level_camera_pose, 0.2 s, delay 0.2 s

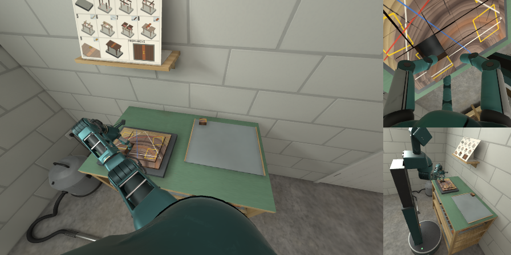R -381 613 385, 26 97 -4, 34 -13 -93, 52, tips 0 -31 153, 34 19 152, -29 16 153. Base. Camera 733, 0 76 66, 100 0 0
R405653346526597496534487407052t500500500i500500500m500500500 B500500500

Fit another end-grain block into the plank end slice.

R405654346525597496533487406037t500508497m511494496
